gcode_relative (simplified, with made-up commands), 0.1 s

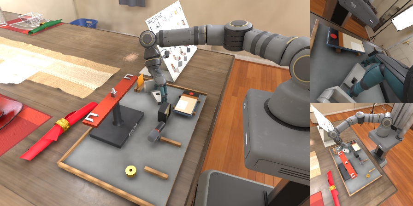R 489 -74 37, 2 -2 -100, -63 78 -3, 81, tips 13 -9 104, 18 87 105, 4 87 105. Base. Camera 319 531 515, 23 -73 -64, -95 -31 2

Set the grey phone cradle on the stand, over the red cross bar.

G91 G1 X0.0 Y0.0 Z0.0 A0.1 B0.2 C0.0 S80.6
